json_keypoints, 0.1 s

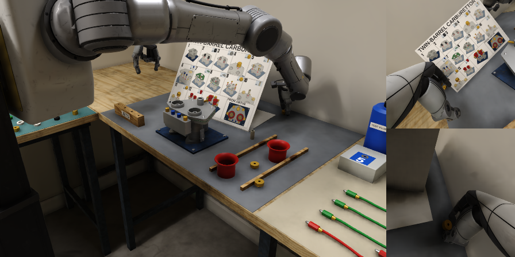R 856 -277 23, 14 -5 -99, 74 67 7, 20, tips 14 25 134, 16 77 135, 7 47 80, -11 43 71. L 547 163 182, 0 0 -100, -96 27 0, 36, tips 13 -15 134, 16 -87 135, 7 -47 80, -11 -43 71. Base. Camera -285 -764 537, 68 58 -45, 64 -77 -2
{"right": {"points": [839.5, -271.8, 141.7, 840.9, -290.6, 21.5, 870.7, -263.8, 24.4], "thumb": [14.4, 25.4, 134.4], "index": [16.3, 76.9, 135.4], "middle": [6.9, 46.7, 79.9], "ring": [-10.9, 43.5, 71.3]}, "left": {"points": [547.1, 162.9, 302.4, 519.6, 170.6, 182.5, 573.8, 155.2, 182.3], "thumb": [12.7, -14.6, 134.0], "index": [16.3, -87.4, 135.4], "middle": [6.6, -47.0, 80.1], "ring": [-11.2, -43.1, 71.3]}, "base": [0.0, 0.0, 0.000]}

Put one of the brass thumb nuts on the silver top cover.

{"right": {"points": [839.2, -272.0, 136.1, 840.9, -290.8, 15.9, 870.6, -264.1, 18.9], "thumb": [14.3, 25.6, 134.4], "index": [16.2, 77.0, 135.4], "middle": [6.8, 46.7, 80.0]}, "left": {"points": [546.9, 163.0, 302.5, 519.3, 170.7, 182.6, 573.8, 155.2, 182.4], "thumb": [13.1, -14.4, 134.1], "index": [16.4, -87.3, 135.4], "middle": [6.6, -46.6, 80.2], "ring": [-11.2, -43.1, 71.4]}}
